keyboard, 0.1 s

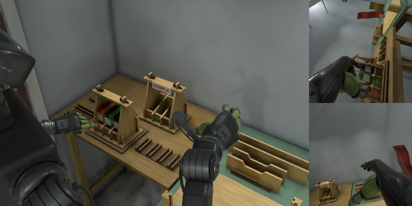R 120 581 687, -17 55 82, 84 -35 41, 96, tips 15 -12 123, 21 106 124, 4 106 125, -13 107 122, -28 104 102. L -308 899 1038, 47 64 60, -85 50 14, 47, tips 15 -4 125, 15 -89 126, 6 -44 74, -10 -40 66, -21 -39 60. Base. Camera 1027, -2 60 80, 100 4 0

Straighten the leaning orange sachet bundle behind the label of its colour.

esc
